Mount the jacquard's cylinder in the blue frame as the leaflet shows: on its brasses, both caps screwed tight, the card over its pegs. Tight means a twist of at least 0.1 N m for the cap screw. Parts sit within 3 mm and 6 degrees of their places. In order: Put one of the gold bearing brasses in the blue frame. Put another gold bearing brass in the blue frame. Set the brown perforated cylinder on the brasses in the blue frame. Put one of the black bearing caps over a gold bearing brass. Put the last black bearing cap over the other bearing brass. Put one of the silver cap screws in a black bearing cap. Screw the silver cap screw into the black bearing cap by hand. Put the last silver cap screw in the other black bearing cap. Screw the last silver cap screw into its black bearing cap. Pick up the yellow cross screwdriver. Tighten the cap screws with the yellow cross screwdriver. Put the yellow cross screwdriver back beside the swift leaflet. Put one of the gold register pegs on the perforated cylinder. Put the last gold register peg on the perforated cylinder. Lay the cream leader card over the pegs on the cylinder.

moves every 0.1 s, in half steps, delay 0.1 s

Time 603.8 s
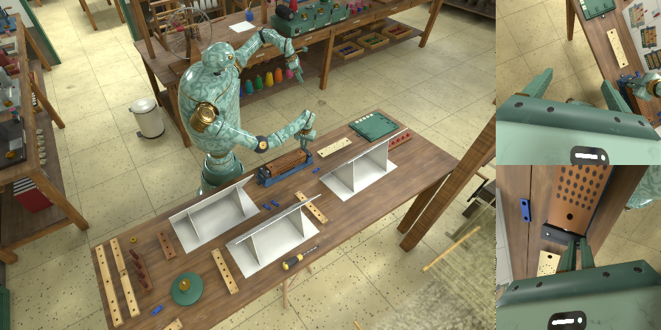C548 R569803551502600500416501555010e504760517 L570738629546589495488500401092e516702699

R497498499500624500500
R498498501500624500500
R498498501500624500500
R498498501501624502500
R498498501502622499500
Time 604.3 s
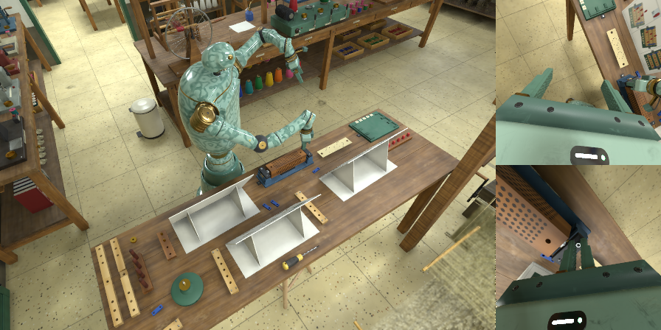C548 R569803551501600500513499599010e504761519 L570738629546589495487500401092e516702699

R498498501502622499500
R498498501500624500500
R498498501501624502500
R498498501500616500509
R498498501500542500500
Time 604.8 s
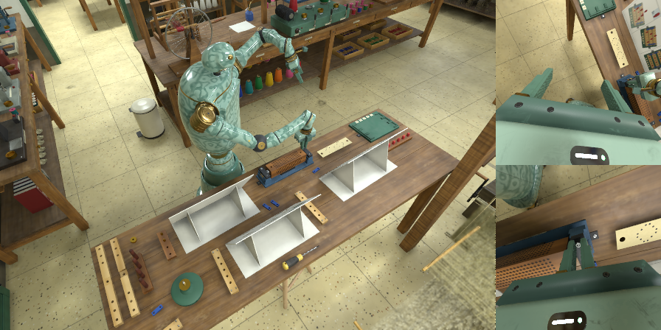C548 R569803551500600501595499533010e503762523 L570738629546589495488500401092e516702699

R498498501500450500500
R497498499500392500500
R499500498500376500500
R499500498500376500500
R500498500500378500500
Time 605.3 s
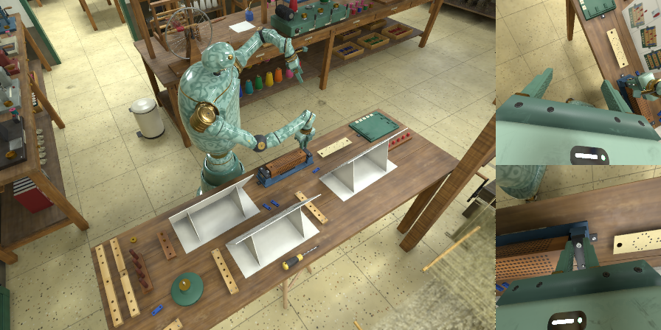C548 R568803551500600501577499564019e503762522 L570738629546589495487500401092e516702699

R500498500500376500500
R499500498500376500500
R499500498500376500500
R500498500500376500500
R500498500500376500500
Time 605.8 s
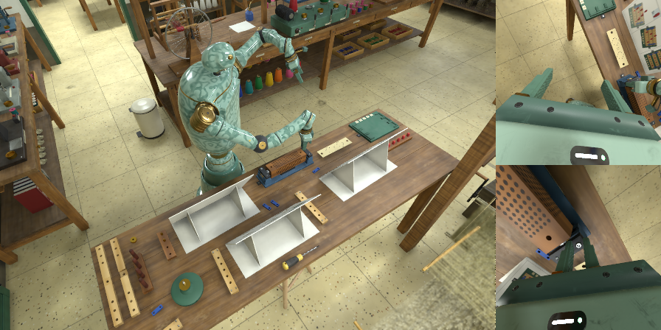C548 R568803551501600501477500597019e504760519 L570738629546589495487500401092e516702699

R498500501500376500500
R497500499500376500500
R500498500500376500500
R500498500500378500500
R500498500499378498500
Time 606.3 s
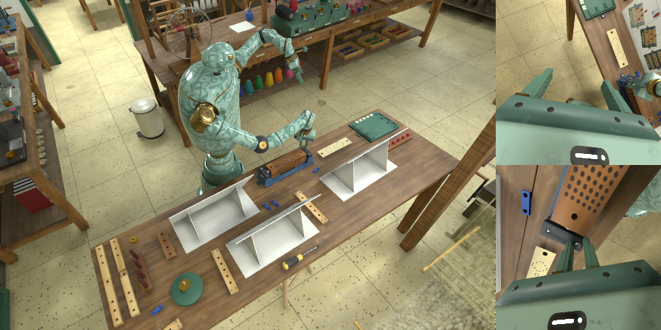C548 R568803551501600501402501522019e505759517 L570738629546589495488500401092e516702699

R500500500499376498500
R499500498500376500500
R499500498500376500500
R498498501500378500500
R498498501500376500500
